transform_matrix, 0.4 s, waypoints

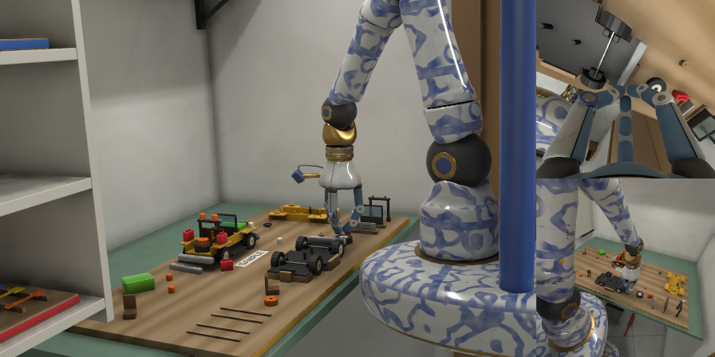R 340 -120 71, 3 0 -100, -3 -100 0, 6, tips 0 -10 147, 9 6 147, -10 6 148. Base. Camera -203 1212 471, 46 -86 -20, -89 -46 -6
matrix: 0.999 -0.025 0.033 0.340 -0.025 -1.000 -0.003 -0.120 0.033 0.002 -0.999 0.071; gripper: 0.006; thumb: 0.000 -0.010 0.147; index: 0.009 0.006 0.147; middle: -0.010 0.006 0.148
base: 0.000 0.000 0.000

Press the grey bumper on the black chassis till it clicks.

matrix: 0.999 -0.025 0.033 0.344 -0.025 -1.000 -0.003 -0.119 0.033 0.002 -0.999 0.069; gripper: 0.001; thumb: 0.000 -0.008 0.147; index: 0.007 0.005 0.147; middle: -0.007 0.004 0.147
